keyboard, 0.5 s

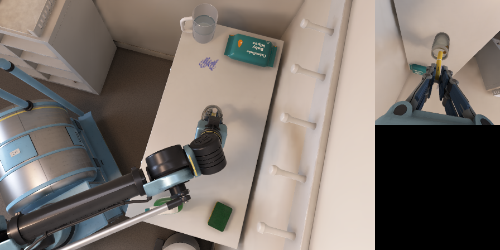R 84 890 213, 13 82 55, -98 1 22, 15. Camera 1934, 0 98 21, 100 0 0

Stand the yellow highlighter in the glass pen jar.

> d1 f69 x14
